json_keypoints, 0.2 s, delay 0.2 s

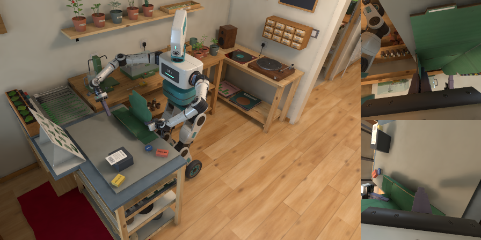R 590 -188 73, 0 59 -80, 11 -80 -59, 0. L 409 47 47, -1 -88 -47, 100 -1 1, 3. Base. Camera 1265 1284 1307, -54 -55 -63, -74 67 5
{"right": {"points": [590.5, -259.2, 169.5, 589.0, -179.9, 78.9, 591.3, -195.9, 67.1]}, "left": {"points": [410.6, 153.3, 103.6, 420.7, 47.3, 47.1, 398.2, 47.6, 46.9]}, "base": [0.0, 0.0, 0.000]}

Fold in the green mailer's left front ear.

{"right": {"points": [580.5, -272.0, 133.5, 582.4, -187.5, 47.9, 582.0, -202.8, 35.0]}, "left": {"points": [411.3, 153.3, 101.5, 420.0, 47.1, 45.3, 400.0, 47.5, 45.2]}}
